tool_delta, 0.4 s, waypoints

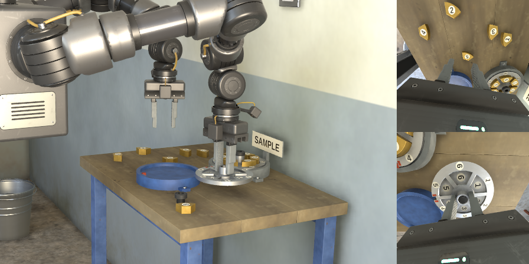R 75 436 1566, 1 100 0, 67 -1 -74, 27. L -88 383 1828, 0 100 0, 99 0 11, 42. Base. Camera 500, 1 22 98, 100 -3 0

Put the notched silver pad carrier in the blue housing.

R476422478500500418491 L575564554499500443500 B500500500
